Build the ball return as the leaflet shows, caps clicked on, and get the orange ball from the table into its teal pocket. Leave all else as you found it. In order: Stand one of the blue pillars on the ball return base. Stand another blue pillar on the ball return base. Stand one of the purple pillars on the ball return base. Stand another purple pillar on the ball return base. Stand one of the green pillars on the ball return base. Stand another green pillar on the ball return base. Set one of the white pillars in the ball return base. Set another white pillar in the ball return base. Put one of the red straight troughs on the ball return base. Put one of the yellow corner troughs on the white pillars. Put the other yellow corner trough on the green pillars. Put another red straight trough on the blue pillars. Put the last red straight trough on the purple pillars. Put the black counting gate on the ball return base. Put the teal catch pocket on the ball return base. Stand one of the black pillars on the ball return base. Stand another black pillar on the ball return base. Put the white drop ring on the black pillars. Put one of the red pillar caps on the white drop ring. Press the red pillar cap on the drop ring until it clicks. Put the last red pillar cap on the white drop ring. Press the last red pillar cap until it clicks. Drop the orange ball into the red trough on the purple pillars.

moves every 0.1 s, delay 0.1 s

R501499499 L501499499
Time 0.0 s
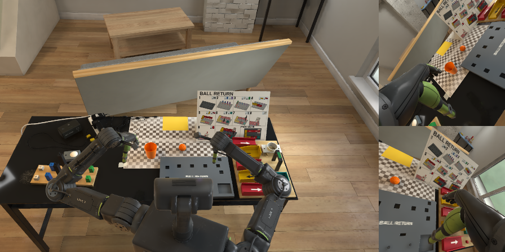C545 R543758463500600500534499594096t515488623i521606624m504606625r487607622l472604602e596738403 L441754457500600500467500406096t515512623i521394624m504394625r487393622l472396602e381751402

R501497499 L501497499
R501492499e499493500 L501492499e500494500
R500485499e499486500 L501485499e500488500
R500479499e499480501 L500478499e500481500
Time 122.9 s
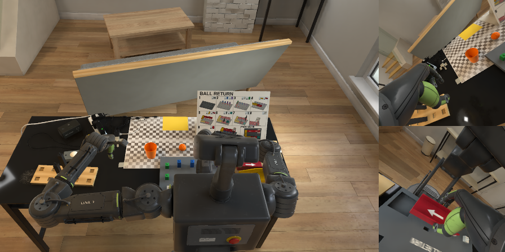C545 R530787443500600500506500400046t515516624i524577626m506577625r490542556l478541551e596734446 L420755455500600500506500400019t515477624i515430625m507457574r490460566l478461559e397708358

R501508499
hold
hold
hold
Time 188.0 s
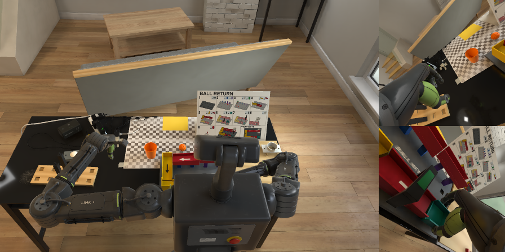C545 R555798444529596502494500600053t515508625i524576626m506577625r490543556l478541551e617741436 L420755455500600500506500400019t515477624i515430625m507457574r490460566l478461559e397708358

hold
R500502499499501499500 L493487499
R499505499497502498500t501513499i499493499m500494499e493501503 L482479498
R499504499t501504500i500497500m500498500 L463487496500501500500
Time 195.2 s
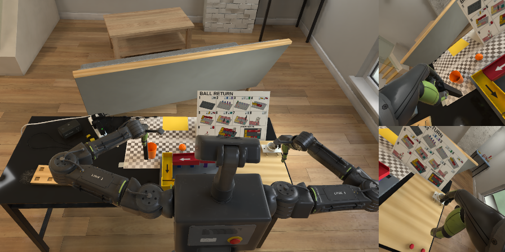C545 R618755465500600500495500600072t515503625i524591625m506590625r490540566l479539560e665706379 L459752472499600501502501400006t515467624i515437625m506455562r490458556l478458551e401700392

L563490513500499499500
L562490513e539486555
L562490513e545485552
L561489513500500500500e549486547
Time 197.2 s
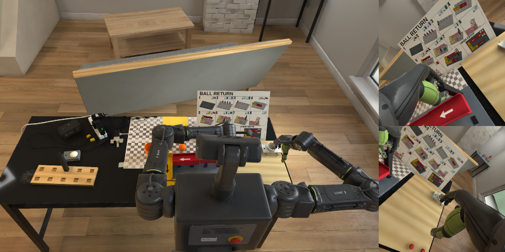C545 R618755465500600500495500600072t515503625i524591625m506590625r490540566l479539560e665705379 L553770491500600501505501400006t515467624i515437625m506455562r490458556l478458551e480716445

hold
hold
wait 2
L497499498
hold
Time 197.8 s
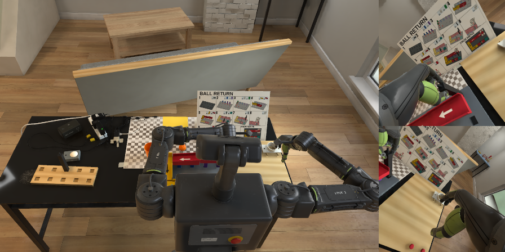C545 R618755465500600500495500600072t515503625i524591625m506590625r490540566l479539560e665705379 L553771491500600501505501400006t515467624i515437625m506455562r490458556l478458551e479718445

L498499499500499500500
hold
hold
L500501498501499500500
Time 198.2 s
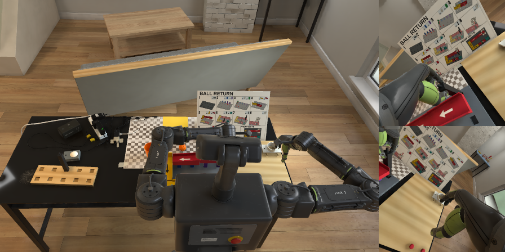C545 R618755465500600500495500600072t515503625i524591625m506590625r490540566l479539560e665705379 L553771491500600501505501400006t515467624i515437625m506455562r490458556l478458551e479718445

L501502497501497501500
L501503497
L500503498
L498502499
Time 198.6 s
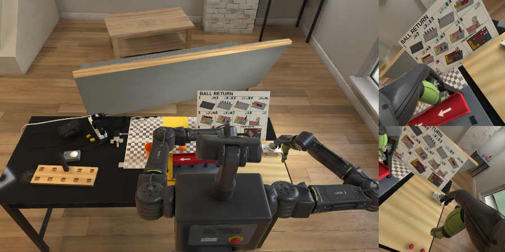C545 R618755465500600500495500600072t515503625i524591625m506590625r490540566l479539560e665705379 L553772490499600502508502400006t515467624i515437625m506455562r490458556l478458551e481719445

L498501499
L499500499
L499500499
L499501499
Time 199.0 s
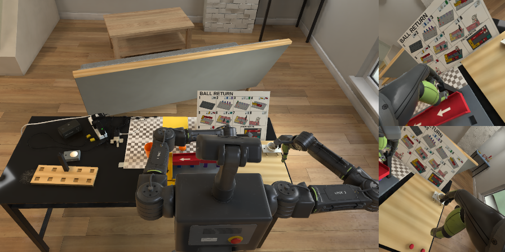C545 R618755465500600500495500600072t515503625i524591625m506590625r490540566l479539560e665705379 L553774490499600502508502400006t515467624i515437625m506455562r490458556l478458551e480719445

L499502499
L499502499
L500502499
hold
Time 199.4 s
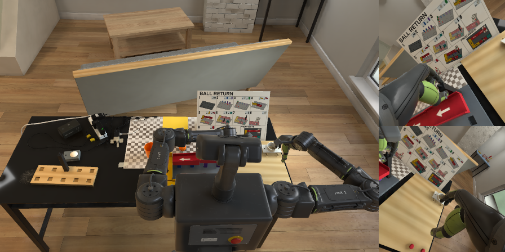C545 R618755465500600500495500600072t515503625i524591625m506590625r490540566l479539560e665705379 L553775490499600502508502400006t515467624i515437625m506455562r490458556l478458551e480720445

hold
hold
L499503499
L499506499t502490497i502509497
L499505498t500497499i500503499
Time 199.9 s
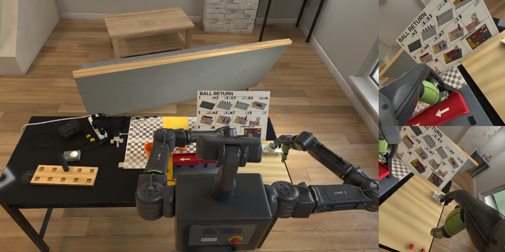C545 R618755465500600500495500600072t515503625i524591625m506590625r490540566l479539560e665705379 L553776490499600502508502400006t515467624i515437625m506455562r490458556l478458551e481721444

Lt500501500i500499500
L498500499t500503500i500497500
Lt500505500i500495500
Lt500509500i500493500m500501505r500500503l501502503
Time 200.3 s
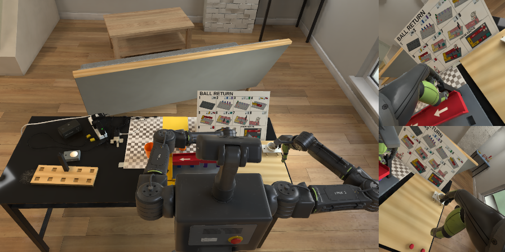C545 R618755465500600500495500600072t515503625i524591625m506590625r490540566l479539560e665705379 L553777490499600502508502400009t515469624i515435625m506455562r490458556l478458551e481721444

Lt500507500i500495500m500501506r500501504l500501503
Lm500500506r500502507l500501504
L499496499m500500506r500500504l500501502
L499486499i500500501m500500506r500500504l501502504
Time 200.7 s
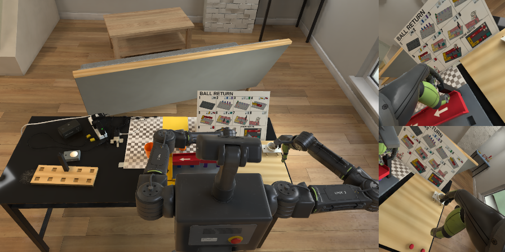C545 R618755465500600500495500600072t515503625i524591625m506590625r490540566l479539560e665705379 L553777490499600502508502400019t515477624i515429625m506456568r490459560l478459554e481722444

L499474499m500500502r500500502
L497466499m500500502r500500502l501501504e497481503
L491465498501499500500m500500502r500500502l501500502e493480503
L472473495500495500500m500500502e477487501
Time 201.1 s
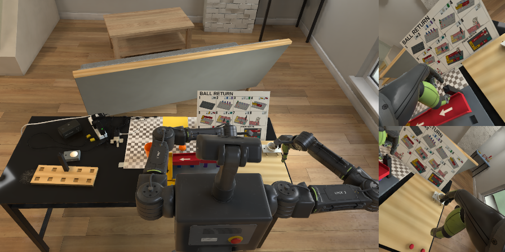C545 R618755465500600499495500600072t515503625i524591625m506590625r490540566l479539560e665706379 L553768490499600502508502400020t515477624i515429626m506456572r490459564l478461558e480717445

L452484492499490500500r500501501e464493499
L440493491500487499500e453497495
L436497490500486500500e453501492
L435499489499486500500e452502488
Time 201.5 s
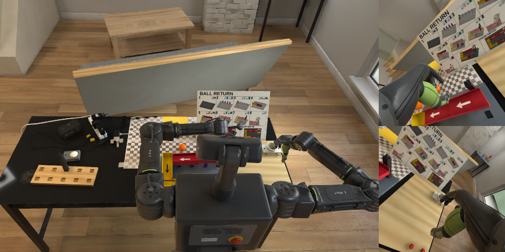C545 R618755465500600499495500600072t515503625i524591625m506590625r490540566l479539560e665705379 L536761488499600503520503402019t515477624i515429626m506456574r490460566l479461559e465713445

L435500489499486500500e453500485
L436499490499486500500e455500482
L435499490499486501500e456499479
L435500489499486501500e455498475
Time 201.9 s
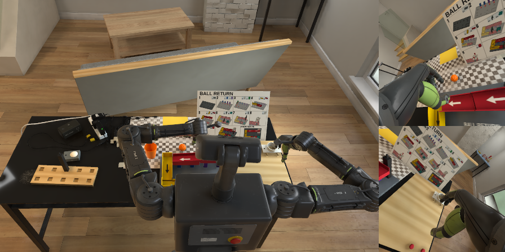C545 R618755465500600500495500600072t515503625i524591625m506590625r490540566l479539560e665706378 L508760484499600502540502408019t515477624i515429626m506456574r490460566l479461559e444713439

L435499490500487500500
L436499490500487500500
L436499490499486500500
L436499490499486500500e465496465
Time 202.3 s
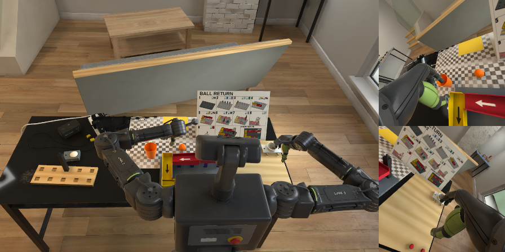C545 R618755465500600500495500600072t515503625i524591625m506590625r490540566l479539560e665706378 L480760481499600502557502418019t515477624i515429626m506456574r490460566l479461559e425713427

L436499490500486500500e469495464
L436498490500486500500e472496463
L436499490500487500500e476497463
L436499490500487501500e479497464
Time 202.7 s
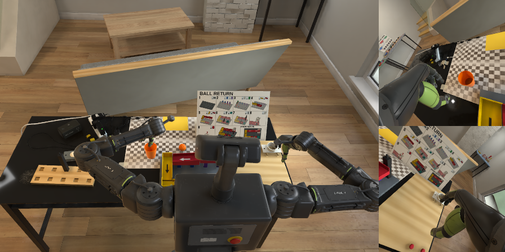C545 R618755465500600500495500600072t515503625i524591625m506590625r490540566l479539560e665705378 L453760478499600501573501432019t515477624i515429626m506456574r490460566l479461559e411711412

L436498490500486501500e482495466
L437499490500486500500
L437498490500486500500
L436498490500486500500
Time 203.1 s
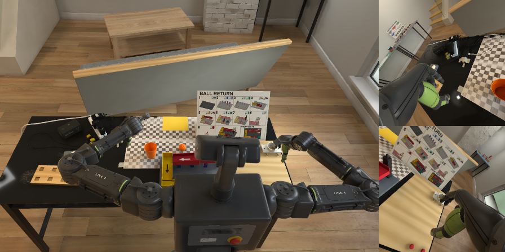C545 R618756465500600499495501600072t515503625i524591625m506590625r490540566l479539560e665706379 L428760475499600500584501446019t515477624i515429626m506456574r490460566l479461559e403710397

L436498490500487500500
L436499490500487500500
L437499490500486501500
L437499490501486501500
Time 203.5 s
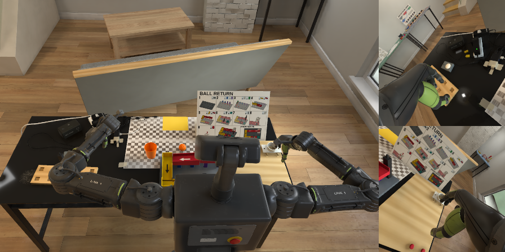C545 R617755465500600500495500600072t515503625i524591625m506590625r490540566l479539560e665706378 L397760471500600500594500466019t515477624i515429626m506456574r490460566l479461559e400709388

L437498490501487501500e498496496
L437498490500487501500
L439498491500487501500
L449502493500489500500
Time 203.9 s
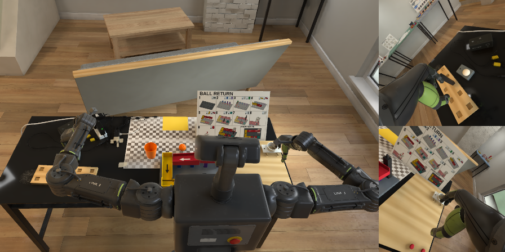C545 R617755465500600500495500600072t515503625i524591625m506590625r490540566l479539560e665706378 L370759467500600500599500486019t515477624i515429626m506456574r490460566l479461559e399708386

L461507495501491501500
L476513496501494501500
L490516498
L497511500
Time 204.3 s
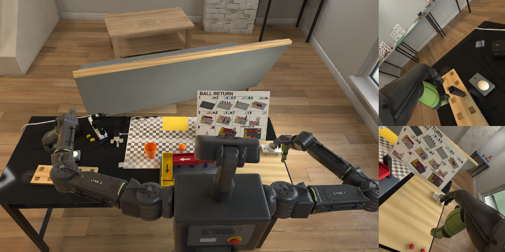C545 R617755465500600500495500600072t515503625i524591625m506590625r490540566l479539560e665706378 L352763465500600500600500499019t515477624i515429626m506456574r490460566l479461559e400710390

L500503500500500501500
hold
hold
hold
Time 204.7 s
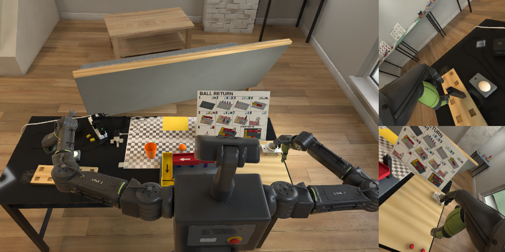C545 R617755465500600500495500600072t515503625i524591625m506590625r490540566l479539560e665706379 L351766465500600500600500500019t515477624i515429626m506456574r490460566l479461559e401711391

hold
L502499500
hold
L502499500
hold
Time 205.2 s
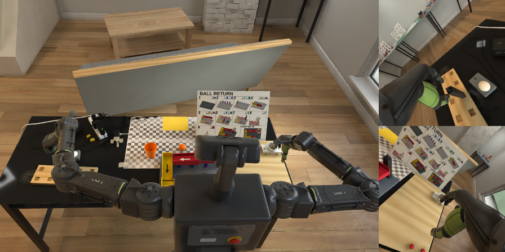C545 R617755465500600500495500600072t515503625i524591625m506590625r490540566l479539560e665706379 L351766465499600500600501500019t515477624i515429626m506456574r490460566l479461559e401711391

hold
hold
L500510499500499500500
L499521498
L499526498
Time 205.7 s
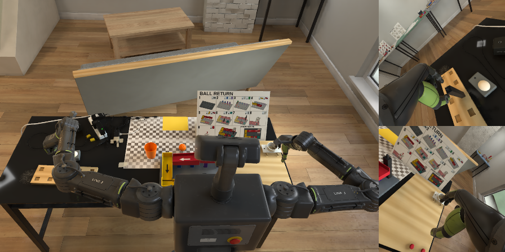C545 R617755465500600500495500600072t515503625i524591625m506590625r490540566l479539560e665706379 L352769465500600499600500500019t515477624i515429626m506456574r490460566l479461559e401711392

L500523499t500496501i500506500
L501513499
Lt500496500i500506499
Lt500494500i500507500
